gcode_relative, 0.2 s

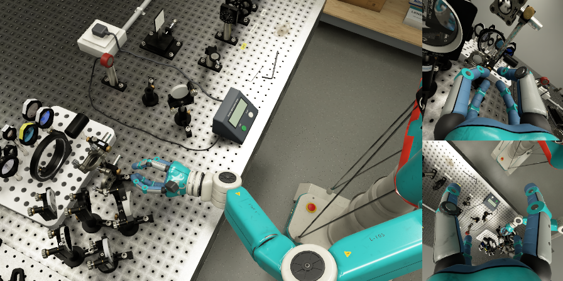R 419 -5 504, 0 0 -100, 0 100 0, 126, tips 0 -73 123, 72 0 123, 0 72 123, -72 0 123. L 677 405 108, 97 22 -7, 11 -19 98, 22, tips 0 20 123, 16 0 122, 0 -16 122, -17 0 122. Camera 385 696 963, 18 -46 -87, -90 -43 4

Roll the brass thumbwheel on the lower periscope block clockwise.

T2 G91 G1 X10.4 Y6.0 Z0.5 A-2.1 B-0.9 C-0.8 S17.6
T2 M100 (thumb) 0.0 -2.5 -1.6
T2 M100 (index) -7.1 0.0 -2.6
T2 M100 (middle) 0.0 7.2 -2.6
T2 M100 (ring) 7.8 0.0 -2.6
